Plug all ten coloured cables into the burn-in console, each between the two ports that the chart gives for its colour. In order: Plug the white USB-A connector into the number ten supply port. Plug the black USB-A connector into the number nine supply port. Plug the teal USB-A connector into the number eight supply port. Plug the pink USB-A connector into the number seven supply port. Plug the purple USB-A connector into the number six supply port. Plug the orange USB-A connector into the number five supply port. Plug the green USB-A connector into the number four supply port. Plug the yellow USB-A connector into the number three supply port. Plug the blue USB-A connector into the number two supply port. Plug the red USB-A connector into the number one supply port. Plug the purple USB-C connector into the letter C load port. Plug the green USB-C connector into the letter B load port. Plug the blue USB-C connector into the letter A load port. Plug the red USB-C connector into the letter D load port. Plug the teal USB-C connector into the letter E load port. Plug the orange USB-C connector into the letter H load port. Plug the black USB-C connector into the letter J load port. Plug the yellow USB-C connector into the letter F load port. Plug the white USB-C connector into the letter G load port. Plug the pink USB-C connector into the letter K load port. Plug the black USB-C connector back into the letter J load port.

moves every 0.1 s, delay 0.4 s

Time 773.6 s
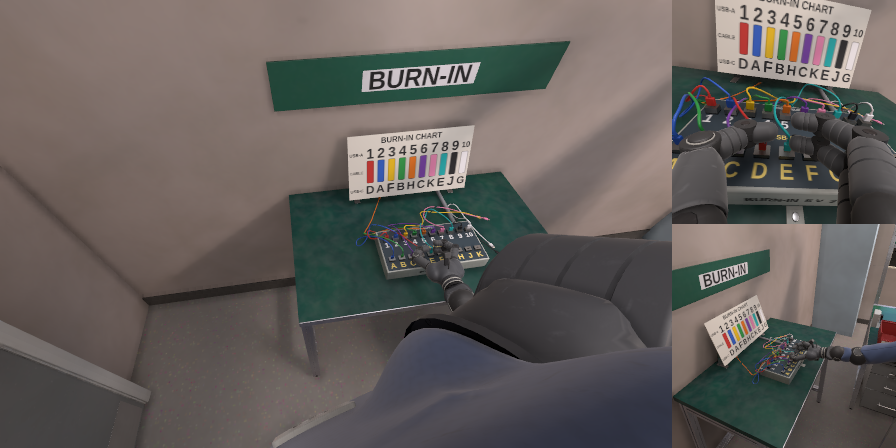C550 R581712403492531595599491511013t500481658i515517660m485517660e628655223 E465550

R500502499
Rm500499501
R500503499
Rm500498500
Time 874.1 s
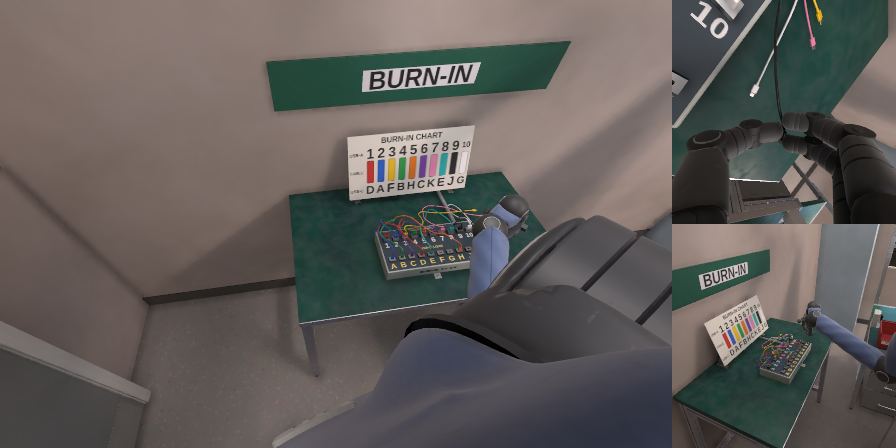C550 R653711417552577537553437557000t500487659i515507659m485509659e583685274 E465550

R489493492524479493500e522482429
R490494492522476497500e536475436
R491495493518473503500
R492497493514471508500
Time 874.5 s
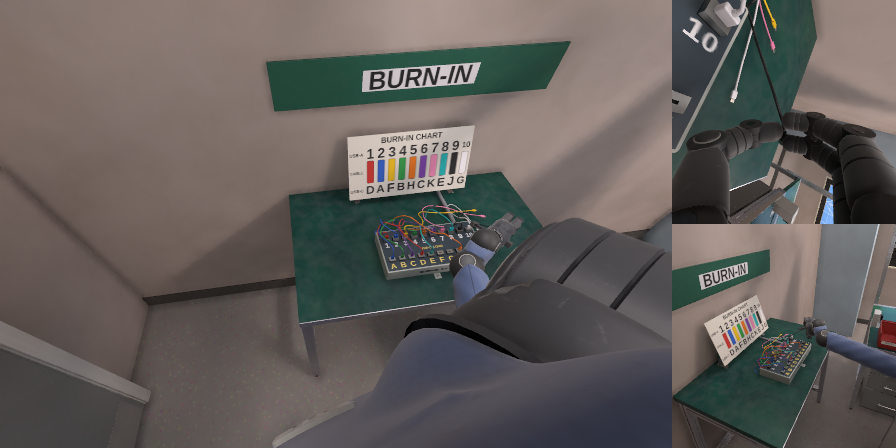C550 R648706414563544563533410530000t500487659i515507659m485509659e584683247 E465550

R492497494511469512500
R492496495507465518500
R490497495502462523500
R491498496496464527500
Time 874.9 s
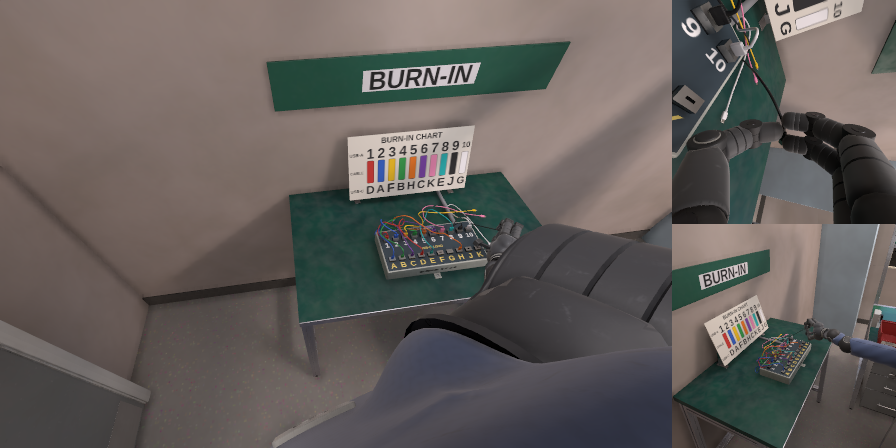C550 R643704413535525590527405516000t500487659i515506659m485509659e601672225 E465550

R491498497492466530500
R489498498487469531500
R488499499484472531500
R486500500480475533500
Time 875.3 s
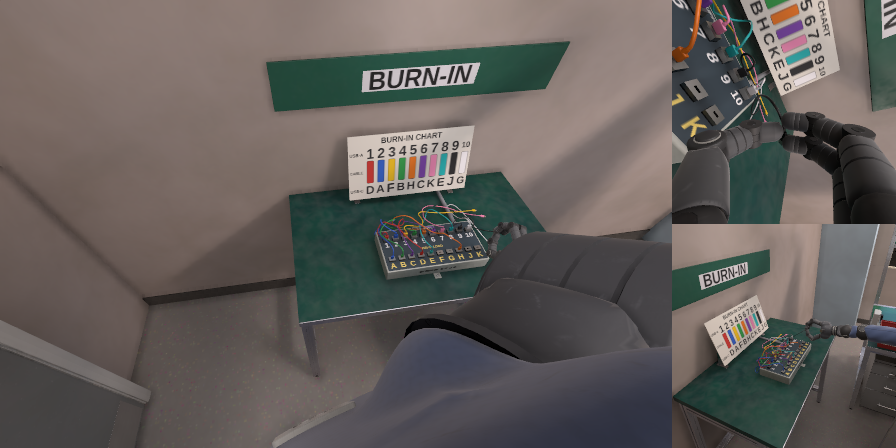C550 R637703412481523595545416529000t500487659i515506658m485509659e630653225 E465550

R483502499477477534500
R479505498481483526500
R476511497488490514500
R477515495494495506500
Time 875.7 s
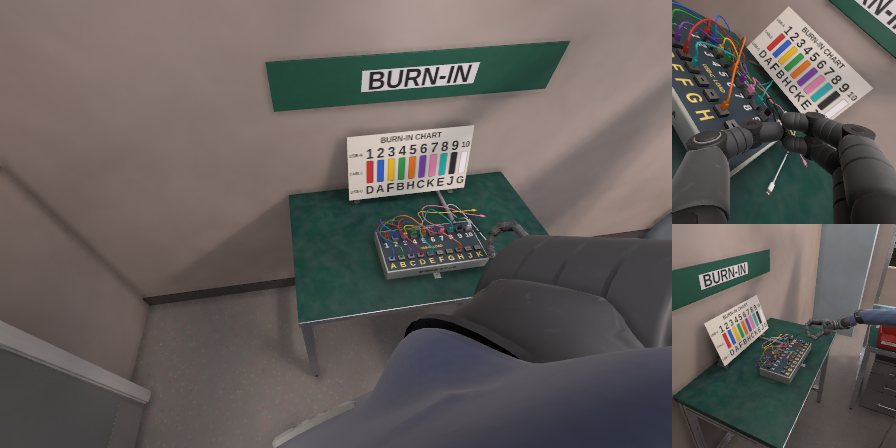C550 R630704410436521574559452565000t500487659i515506658m485509659e650640246 E465550

R482515496
R489513497
R494508499
R497504499
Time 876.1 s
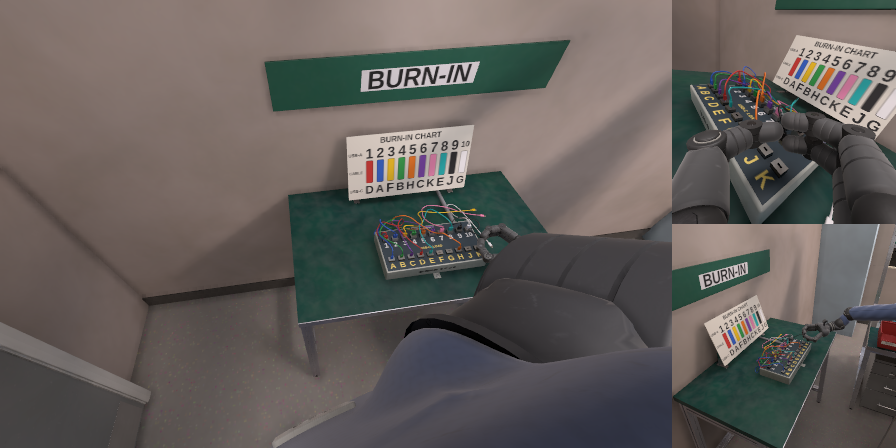C550 R621709407421516559556481581000t500487659i515506658m485509659e653638261 E465550

hold
R499499500
hold
hold
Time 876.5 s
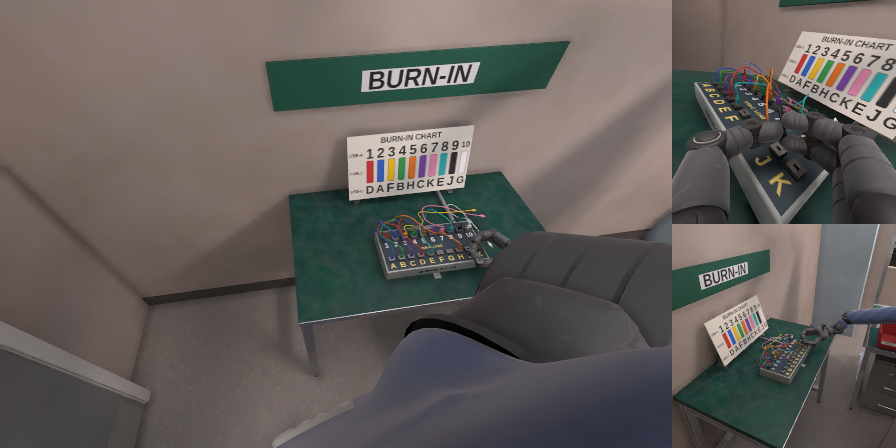C550 R618713407420516558556482581000t500487659i515506658m485509659e652640262 E465550

hold
hold
R498499500
hold
R498499500
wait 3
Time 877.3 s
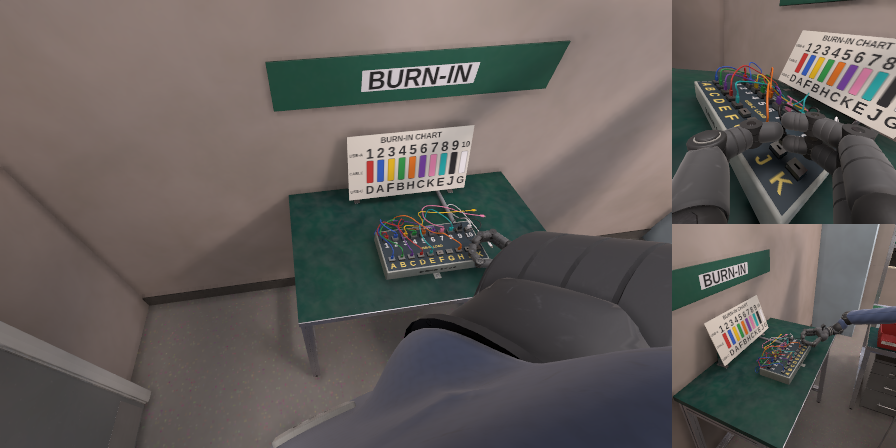C550 R618713407420516558556482581000t500487659i515506658m485509659e652640262 E465550

R499500500500498501500
R500502500499496501500
R501503500498495501500
R500502500498496500500
R500500500499498500500
R498499500
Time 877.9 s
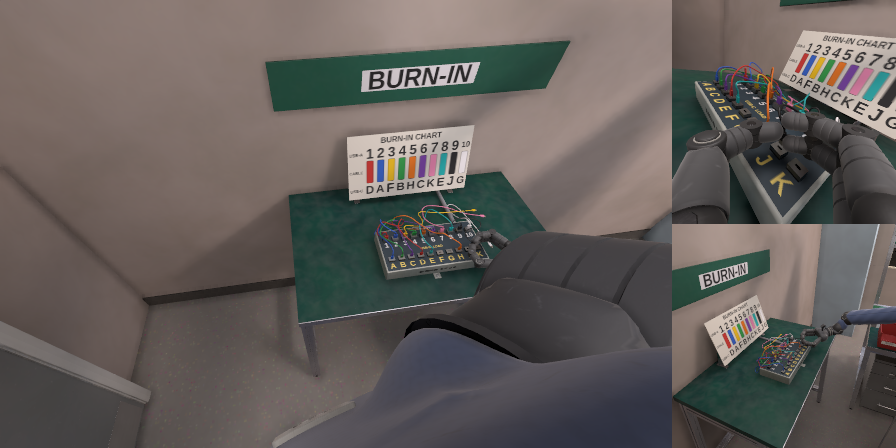C550 R618714407419515557554482582000t500487659i515506658m485509659e653639266 E465550

hold
R498500500
hold
R498500500
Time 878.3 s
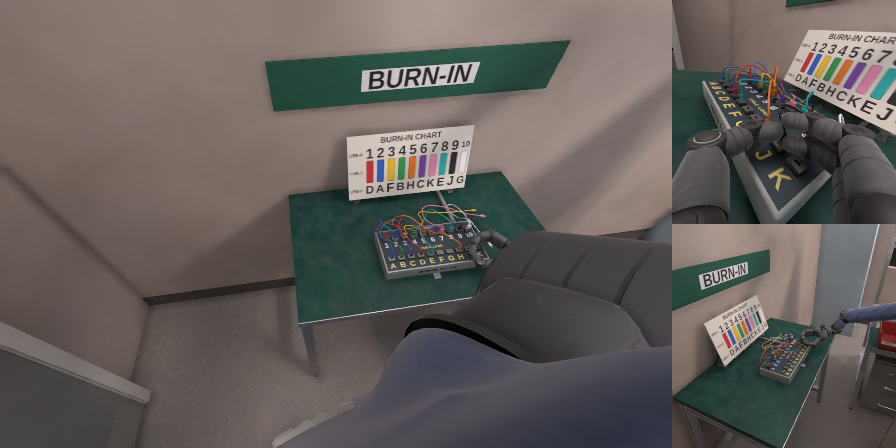C550 R618715407416516553551484585000t500487659i515506658m485509659e654636270 E465550

R498500500
hold
R498499500
R498499500
